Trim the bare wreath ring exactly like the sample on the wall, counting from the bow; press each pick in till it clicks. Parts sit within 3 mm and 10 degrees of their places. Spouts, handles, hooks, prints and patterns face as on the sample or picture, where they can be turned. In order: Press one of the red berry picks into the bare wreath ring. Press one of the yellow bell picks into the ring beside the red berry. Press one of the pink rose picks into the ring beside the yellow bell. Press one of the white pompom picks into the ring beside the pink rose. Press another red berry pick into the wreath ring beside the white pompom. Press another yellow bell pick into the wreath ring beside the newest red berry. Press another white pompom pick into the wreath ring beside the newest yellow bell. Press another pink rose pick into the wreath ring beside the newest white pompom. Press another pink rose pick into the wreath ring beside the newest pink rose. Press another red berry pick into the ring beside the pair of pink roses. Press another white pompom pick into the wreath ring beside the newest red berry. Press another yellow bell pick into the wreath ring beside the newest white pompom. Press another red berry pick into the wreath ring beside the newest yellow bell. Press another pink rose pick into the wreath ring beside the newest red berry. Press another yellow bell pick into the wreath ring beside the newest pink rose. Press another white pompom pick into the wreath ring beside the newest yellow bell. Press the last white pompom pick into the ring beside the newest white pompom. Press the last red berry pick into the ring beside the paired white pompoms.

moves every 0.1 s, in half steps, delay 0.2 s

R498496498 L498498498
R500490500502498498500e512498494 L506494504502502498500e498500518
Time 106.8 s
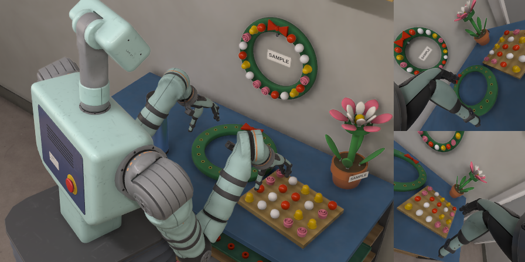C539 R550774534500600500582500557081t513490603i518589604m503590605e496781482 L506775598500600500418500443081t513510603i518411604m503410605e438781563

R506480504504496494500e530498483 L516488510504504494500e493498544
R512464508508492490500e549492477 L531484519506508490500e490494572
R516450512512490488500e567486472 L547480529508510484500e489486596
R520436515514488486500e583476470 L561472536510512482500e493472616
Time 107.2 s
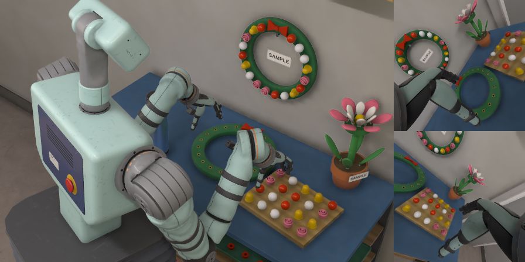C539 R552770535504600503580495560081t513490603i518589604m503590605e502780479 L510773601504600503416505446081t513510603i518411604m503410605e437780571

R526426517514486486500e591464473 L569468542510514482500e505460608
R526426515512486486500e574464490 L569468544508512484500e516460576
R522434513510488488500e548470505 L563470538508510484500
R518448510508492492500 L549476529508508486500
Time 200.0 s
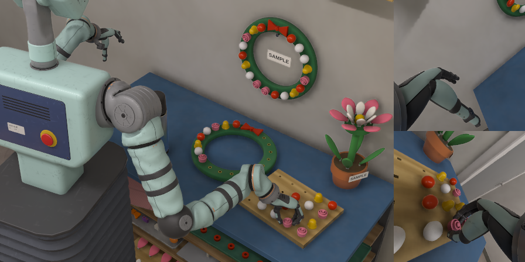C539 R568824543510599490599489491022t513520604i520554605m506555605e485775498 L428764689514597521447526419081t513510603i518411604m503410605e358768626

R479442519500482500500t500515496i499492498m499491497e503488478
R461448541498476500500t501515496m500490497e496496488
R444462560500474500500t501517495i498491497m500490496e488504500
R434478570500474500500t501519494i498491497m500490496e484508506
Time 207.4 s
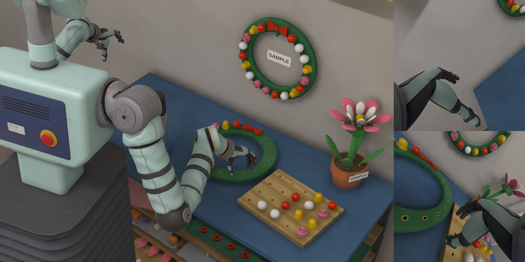C539 R542813581514599496591489540051t512508604i520571605m505572605e485777505 L428764689515597521447526419081t513510603i518411604m503410605e358768626

R584504432500528498500e522490493
R580506434500528498500e522490497
R567512446500526498500e520494505
R549516461500522498500
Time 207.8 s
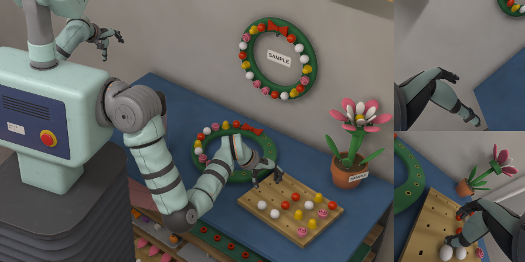C539 R558814568512599494597489523051t512508604i520571605m505572605e490775503 L428764690515597521447526419081t513510603i518411604m503410605e358768626

R527518477500516500500
R510514490498510500500
R500506496
R498500500500500498500
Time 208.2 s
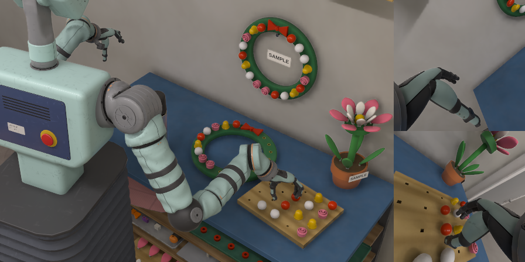C539 R568818561511599492599490508051t512508604i520571605m505572605e491775505 L428764689514597521447526419081t513510603i518411604m503410605e358768626

hold
hold
R498508498t500504500i500497500m501497500
R498520498t500506500i500495500m501495500
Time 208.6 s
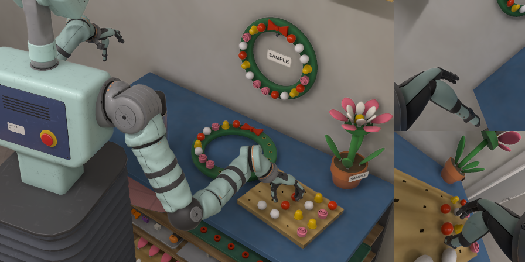C539 R568819561512599491599489507051t512508604i520571605m505572605e491775505 L428764689515597521447526419081t513510603i518411604m503410605e358768626

R498524500i500495500m500495500
R498520500t500505500i500495500m500495500
R498512500t500504500i500495500m500495500
R498504498t500504500i500495500m500495500
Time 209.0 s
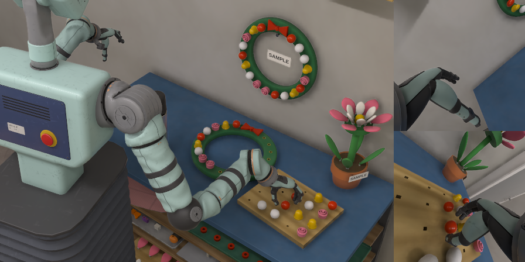C539 R568824561512599491599489507041t513513604i520566605m505567605e491776506 L428764689514597521447526419081t513510603i518411604m503410605e358768626

R498500498t500504500i500495500m500495500
Ri500495500m500495500
R500496500t500503500i500495500m500495500
Rt500504500i500495500m500495500
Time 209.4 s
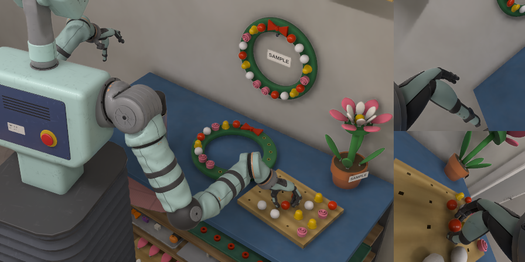C539 R568825561512599491599489507031t513517604i520560605m505561605e491776506 L428764689514597521447526419081t513510603i518411604m503410605e358768626

Rt500504500i500495500m500495500
Rt500501500i500497500m500495500
R498494498i500499500m500499500
R498490498t501510498i499496499m500496498
